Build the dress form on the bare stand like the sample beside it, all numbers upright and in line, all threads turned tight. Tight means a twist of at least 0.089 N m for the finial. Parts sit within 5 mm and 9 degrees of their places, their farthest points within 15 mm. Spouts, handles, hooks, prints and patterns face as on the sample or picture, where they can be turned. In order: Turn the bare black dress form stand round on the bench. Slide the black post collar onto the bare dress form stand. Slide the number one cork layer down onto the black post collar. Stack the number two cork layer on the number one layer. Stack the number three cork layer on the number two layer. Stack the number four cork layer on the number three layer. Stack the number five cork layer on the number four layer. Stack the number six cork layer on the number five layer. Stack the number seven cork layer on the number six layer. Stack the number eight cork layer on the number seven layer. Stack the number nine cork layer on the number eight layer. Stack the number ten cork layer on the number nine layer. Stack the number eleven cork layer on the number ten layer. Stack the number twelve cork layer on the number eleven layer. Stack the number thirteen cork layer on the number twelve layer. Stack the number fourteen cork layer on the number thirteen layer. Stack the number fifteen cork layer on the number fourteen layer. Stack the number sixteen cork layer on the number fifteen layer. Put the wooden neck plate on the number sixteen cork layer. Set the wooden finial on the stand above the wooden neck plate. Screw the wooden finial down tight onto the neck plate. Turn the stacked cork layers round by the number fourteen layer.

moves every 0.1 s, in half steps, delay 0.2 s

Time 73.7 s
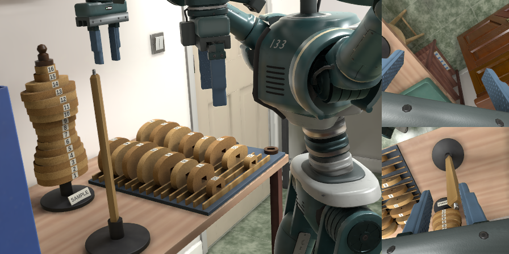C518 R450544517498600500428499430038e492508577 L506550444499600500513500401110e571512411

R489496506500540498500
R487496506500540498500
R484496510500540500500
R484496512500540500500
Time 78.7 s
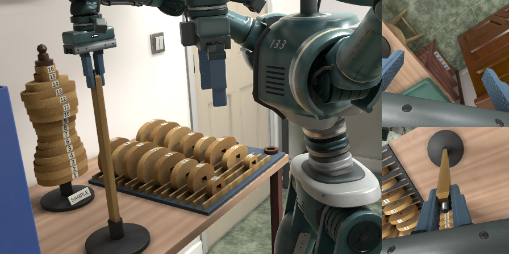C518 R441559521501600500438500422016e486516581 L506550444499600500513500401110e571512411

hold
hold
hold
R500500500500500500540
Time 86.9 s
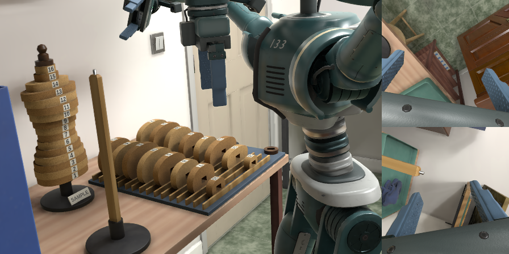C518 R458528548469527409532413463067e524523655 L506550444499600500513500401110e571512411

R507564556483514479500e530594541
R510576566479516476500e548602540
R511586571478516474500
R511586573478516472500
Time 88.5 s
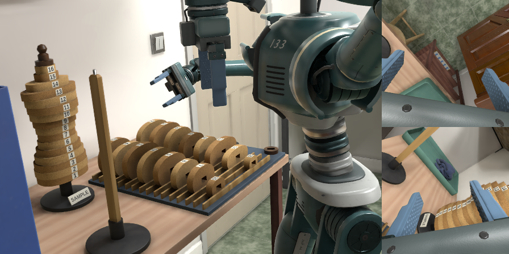C518 R470589608442517420454413515067e579582657 L506550444499600500513500401110e571512411

R542560594491516464500e536484490
R544560594490516464500e528484492
R546560592490516464500e521482495
R550560591490518464500
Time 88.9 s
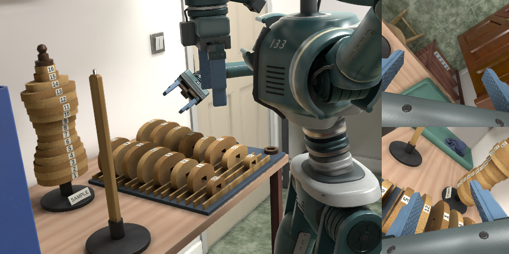C518 R478602628438527426436428527067e587579655 L506550444499600500513500401110e571512411

R558560584489520466500
R565558577489520468500
R574554570489522468500
R581554563491524470500
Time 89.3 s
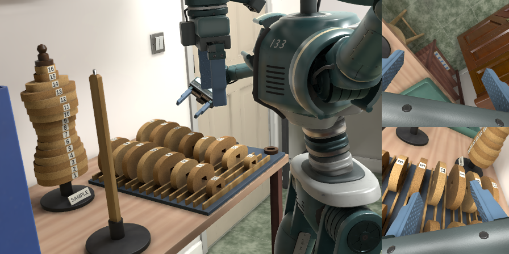C518 R489614646437537432425449541067e591575654 L506550444499600500513500401110e571512411

R588552558491526470500
R590552557489526470500
R590552557489526470500
R587554554488524472500
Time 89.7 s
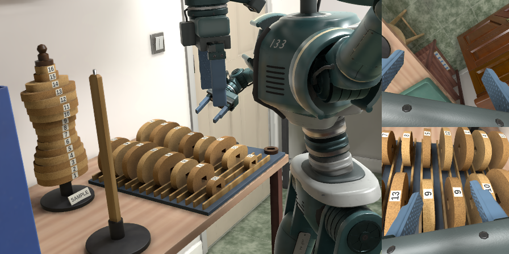C518 R506625660435546440424469558067e598570651 L506550444499600500513500401110e571512411

R574558544488522474500
R559560534490520476500
R539556522491516478500
R522548514495512483500
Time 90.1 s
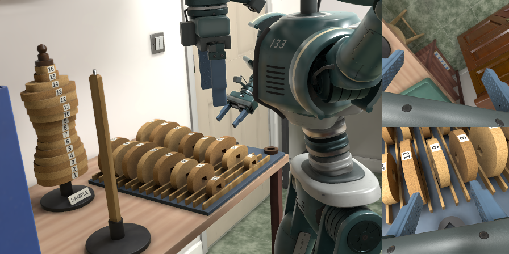C518 R523639671436555447432492573067e600570650 L506550444499600500513500401110e571512411

R508534503496508489500
R498522500
R496512497500502498500
hold
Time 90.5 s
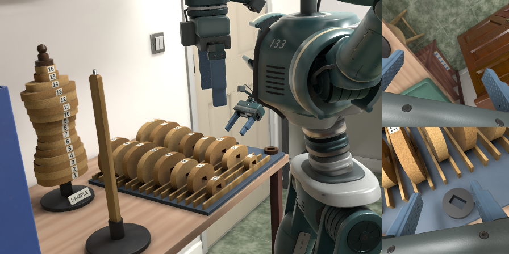C518 R526646673437559449437500578067e598572651 L506550444499600500513500401110e571512411

hold
hold
R497506504
R497512508498500500500
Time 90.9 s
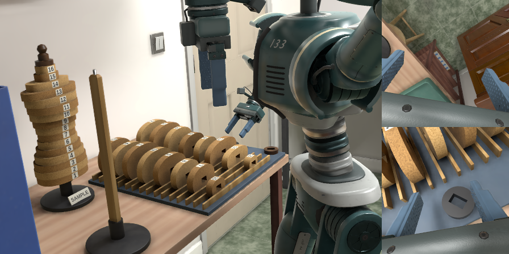C518 R526647673437559450437500578067e598572650 L506550444499600500513500401110e571512411

R492522511
R490532511e482538501
R489538506e485548492
R490538500
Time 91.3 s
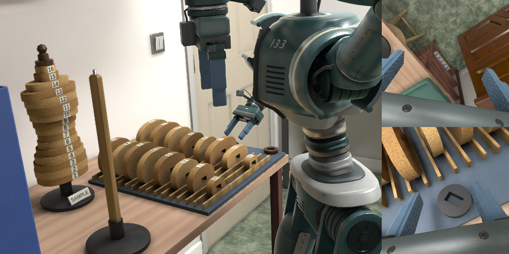C518 R524652675437559449437500578067e595576651 L506550444499600500513500401110e571512411

R494530497
R496520497
R498510498
hold
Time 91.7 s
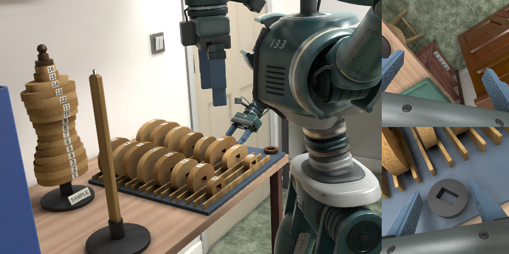C518 R523658674437559449437500578067e592583650 L506550444499600500513500401110e571512411

hold
hold
R500500500500500500460
R500500500500500500460
R500500500500500500460
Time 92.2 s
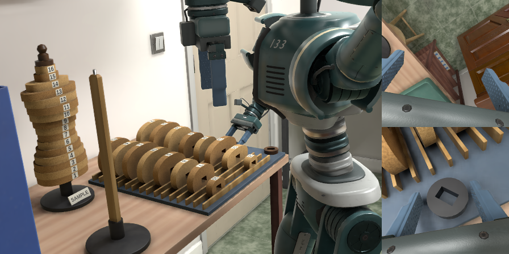C518 R523658674437559449437500578059e592583650 L506550444499600500513500401110e571512411

R500500500500500500460
R500500500500500500490
R500500500500500500490
R500494500500500500490
R500486500
R498470498502498500500
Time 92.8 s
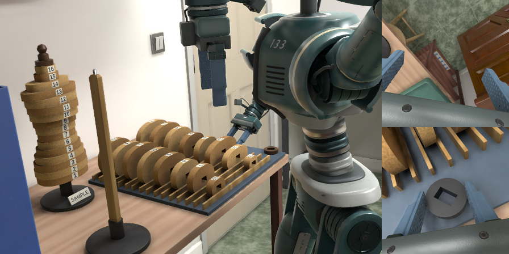C518 R523658674437559449437500578054e592583650 L506550444499600500513500401110e571512411

R495454493504496499500
R488436486507496495500
R479422476511496492500
R469416467518494487500
